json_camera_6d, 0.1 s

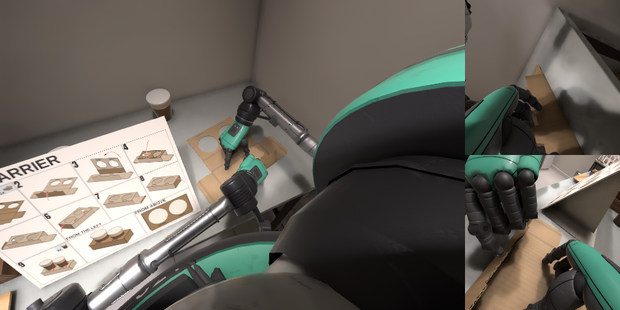R 14 16 685, 9 67 74, -77 51 -37, 53, tips 17 0 126, 16 92 127, 6 45 63, -10 43 56, -22 42 51. L 37 69 608, -33 15 93, -78 50 -36, 47, tips 14 -4 123, 14 -89 124, 6 -43 74, -10 -40 66, -21 -39 59. Base. Head -36 54. Camera 593, 3 -56 -83
{"right": {"position": [0.014, 0.016, 0.685], "rotation": [0.627, 0.535, -0.566, -0.773, 0.514, -0.371], "gripper": 0.053, "thumb": [0.017, 0.000, 0.126], "index": [0.016, 0.092, 0.127], "middle": [0.006, 0.045, 0.063], "ring": [-0.010, 0.043, 0.056], "little": [-0.022, 0.042, 0.051]}, "left": {"position": [0.037, 0.069, 0.608], "rotation": [0.524, 0.850, 0.049, -0.784, 0.504, -0.362], "gripper": 0.047, "thumb": [0.014, -0.004, 0.123], "index": [0.014, -0.089, 0.124], "middle": [0.006, -0.043, 0.074], "ring": [-0.010, -0.040, 0.066], "little": [-0.021, -0.039, 0.059]}, "base": [0.000, 0.000, 0.000], "head": [-0.628, 0.943]}

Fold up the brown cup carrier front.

{"right": {"position": [0.016, 0.024, 0.695], "rotation": [0.625, 0.528, -0.575, -0.775, 0.512, -0.372], "gripper": 0.038, "thumb": [0.016, 0.009, 0.127], "index": [0.015, 0.083, 0.128], "middle": [0.006, 0.045, 0.063], "ring": [-0.010, 0.044, 0.056], "little": [-0.021, 0.041, 0.051]}, "left": {"position": [0.025, 0.061, 0.625], "rotation": [0.516, 0.854, 0.067, -0.783, 0.502, -0.367], "gripper": 0.047, "thumb": [0.010, -0.005, 0.123], "index": [0.015, -0.089, 0.124], "middle": [0.006, -0.044, 0.073], "ring": [-0.010, -0.041, 0.066], "little": [-0.021, -0.039, 0.060]}, "base": [0.000, 0.000, 0.000], "head": [-0.628, 0.943]}
